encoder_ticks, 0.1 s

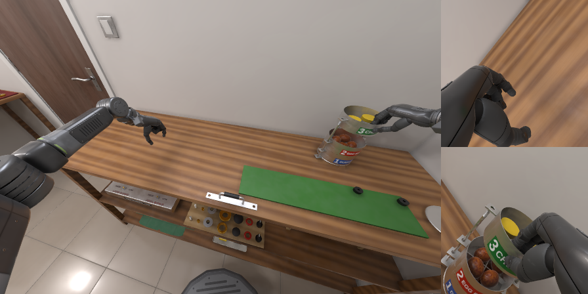R joints 58 89 -46 70 120 -47 -43, 498 -631 220, 38 3 -92, 91 18 38, 0, tips 16 40 123, 20 53 125, 4 49 123, -12 50 121, -26 58 109. L joints 85 34 -77 55 95 -58 -25, 671 226 98, 0 0 -100, -76 65 0, 35, tips 15 -12 124, 15 -81 125, 6 -43 74, -10 -40 66, -21 -39 60. Torso joints 264. Base. Head -6 39. Camera 110 -11 539, 73 -8 -68, -10 -99 0
2712,3057,1529,2844,3412,1510,1563,0,16,40,123,20,53,125,4,49,123,-12,50,121,-26,58,109,3018,2435,1167,2669,3126,1387,1761,35,15,-12,124,15,-81,125,6,-43,74,-10,-40,66,-21,-39,60,264,0,0,2048,1981,2493

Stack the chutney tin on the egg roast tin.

2716,3048,1534,2831,3414,1489,1555,0,15,74,104,19,29,113,4,43,119,-11,44,118,-26,57,109,3018,2435,1167,2668,3126,1387,1760,36,15,-12,124,15,-82,125,6,-44,74,-10,-40,66,-21,-39,60,264,0,0,2048,1981,2493
